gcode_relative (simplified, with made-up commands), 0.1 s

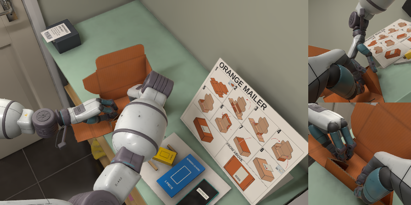R 753 -162 848, -4 -14 -99, 25 96 -15, 0, tips 23 47 153, 29 65 154, 6 63 152. L 678 -89 845, 69 -29 -66, -61 26 -75, 0, tips 21 -49 153, 30 -64 154, 6 -63 154. Base. Camera 259 -704 1932, 42 40 -81, 69 -73 0

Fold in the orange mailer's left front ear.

T1 G91 G1 X0.0 Y0.0 Z0.0 A0.0 B0.0 C0.0 S0.6
T2 G91 G1 X1.1 Y-1.4 Z0.1 A0.0 B0.0 C0.0 S0.3
